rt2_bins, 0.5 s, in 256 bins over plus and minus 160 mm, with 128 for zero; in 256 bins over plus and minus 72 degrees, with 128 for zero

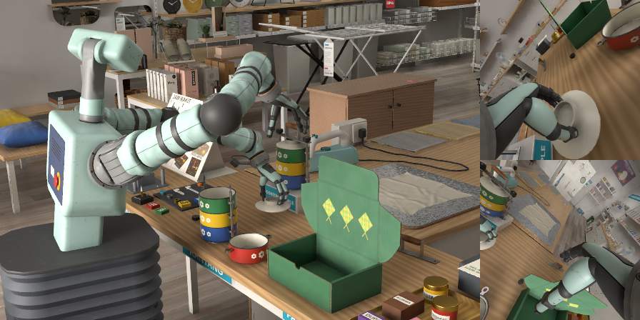R 519 -221 364, 0 0 -100, 100 0 0, 81, tips 13 -10 103, 18 89 104, 3 90 105. L 598 29 77, 0 -1 -100, -49 87 -1, 47, tips 13 -8 105, 18 -68 105, 3 -69 105. Base. Camera -285 -1750 812, 38 88 -29, 91 -41 -4

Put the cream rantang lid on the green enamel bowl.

0 128 128 128 128 128 128 0 128 128 128 128 128 128 128 128 128 110 126 184 129 127 137 152 128 128 128 128 128 128 128 128 128 128 128 128
